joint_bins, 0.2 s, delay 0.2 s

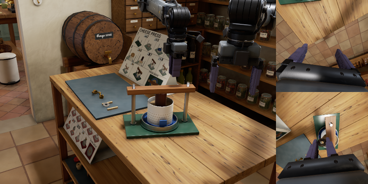R joints -7 11 -57 106 4 -93 89, 214 15 1038, 0 -1 -100, 58 82 0, 28. L joints -7 -1 11 111 3 -104 20, 379 319 1110, 0 0 -100, -57 82 0, 94. Torso joints 758. Base. Camera 1065 595 1399, -68 -61 -40, -68 74 1

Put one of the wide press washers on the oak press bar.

134 122 119 122 132 124 138 47 128 128 128 128 128 128 128 255 128 128 128 128
